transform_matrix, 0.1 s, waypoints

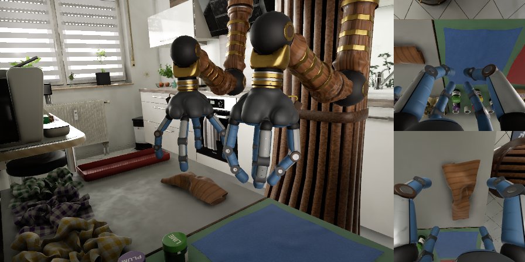R 584 23 870, 0 0 -100, -67 74 0, 174, tips 0 -97 179, 96 0 179, 0 97 179, -96 0 179. L 603 283 882, 14 0 -99, -70 71 -10, 35, tips 0 28 179, 28 0 179, 0 -27 179, -27 0 179. Base. Camera 1007 630 1100, -58 -79 -22, -80 60 -5
right matrix: -0.740 -0.673 -0.001 0.584 -0.673 0.740 0.003 0.023 -0.002 0.003 -1.000 0.870; gripper: 0.174; thumb: 0.000 -0.097 0.179; index: 0.096 0.000 0.179; middle: 0.000 0.097 0.179; ring: -0.096 0.000 0.179
left matrix: -0.705 -0.695 0.141 0.603 -0.703 0.712 -0.003 0.283 -0.098 -0.101 -0.990 0.882; gripper: 0.035; thumb: 0.000 0.028 0.179; index: 0.028 0.000 0.179; middle: 0.000 -0.027 0.179; ring: -0.027 0.000 0.179
base: 0.000 0.000 0.000

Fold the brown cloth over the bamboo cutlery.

right matrix: -0.809 -0.588 -0.002 0.581 -0.588 0.809 0.002 0.015 0.000 0.003 -1.000 0.867; gripper: 0.147; thumb: 0.000 -0.086 0.179; index: 0.076 0.000 0.179; middle: 0.000 0.078 0.179; ring: -0.076 0.000 0.179
left matrix: -0.705 -0.695 0.141 0.599 -0.702 0.712 -0.003 0.269 -0.099 -0.101 -0.990 0.879; ring: -0.028 0.000 0.179
